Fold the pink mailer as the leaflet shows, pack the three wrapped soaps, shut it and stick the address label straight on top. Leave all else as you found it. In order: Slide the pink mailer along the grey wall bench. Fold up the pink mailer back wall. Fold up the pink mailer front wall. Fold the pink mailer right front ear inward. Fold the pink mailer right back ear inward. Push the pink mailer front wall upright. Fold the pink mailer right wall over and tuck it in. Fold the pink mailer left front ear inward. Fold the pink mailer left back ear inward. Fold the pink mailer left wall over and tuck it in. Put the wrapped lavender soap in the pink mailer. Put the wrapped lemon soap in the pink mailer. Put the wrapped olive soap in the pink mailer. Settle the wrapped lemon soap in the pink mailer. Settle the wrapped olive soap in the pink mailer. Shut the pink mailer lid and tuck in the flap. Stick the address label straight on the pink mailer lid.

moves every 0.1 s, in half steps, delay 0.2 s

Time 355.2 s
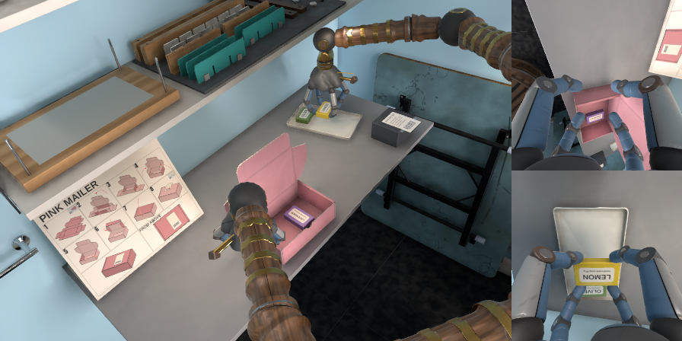C542 R542734590500600501404500471074t500453678i547498678m498546678r453501678e643649557 L469719424489593536401487503079t500550679i550500679m500451679r451500679e506645298

R540490400497476499500
R537490399497476499500m508485495r516490494
R529492397497476499500
R518492393497478499500e509498500
R504490392499478498500e489496501
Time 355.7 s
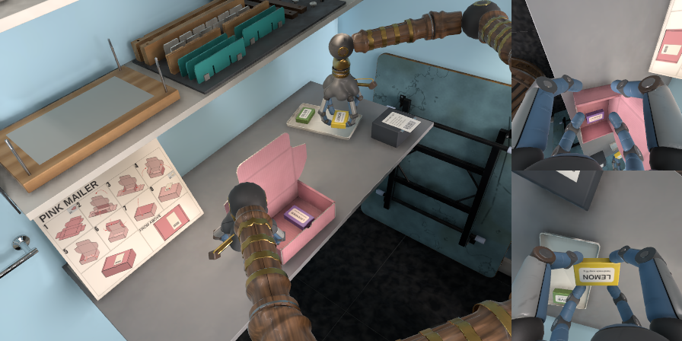C542 R552732564500600501412500452074t500452678i547498678m498546678r453501678e657648557 L468719424489593536401487503079t500550679i550500679m500451679r451500679e506645299

R495490393499476498500e476500502
R491492390497476499500i485508495m509485495r516489494e464502502
R489492391497478499500e460500502
R489490391497476499500e453500501
R490490393497476499500
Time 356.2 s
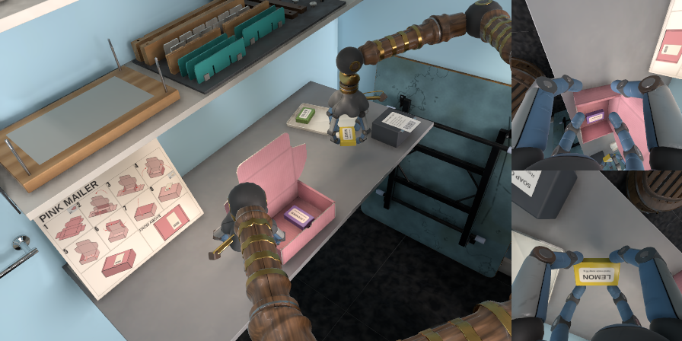C542 R552730536500600501425500434074t500452678i547498678m498546678r453501678e652647557 L468719424489593536401487503079t500550679i550500679m500451679r451500679e506645299

R490492393500478500500
R486492393500478500500
R480492394497476499500e420506492
R473490396497476499500e412500490
R470490398500478500500i485509495m510486495e407504486
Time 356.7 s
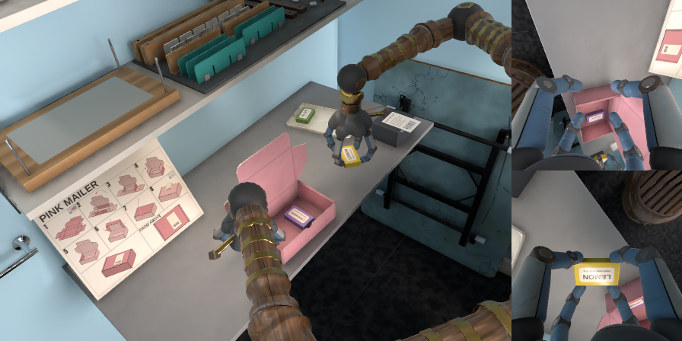C542 R548728507500600501441501419074t500452678i547498678m498546678r453501678e636648557 L469719424489593536401487503079t500550679i550500679m500451679r451500679e506645299

R468490399500478500500e404506480
R466492400498478501500e399506472
R464492403498478501500e403504470
R453494412498476501500e397504459
R440496421500476500500e397504455
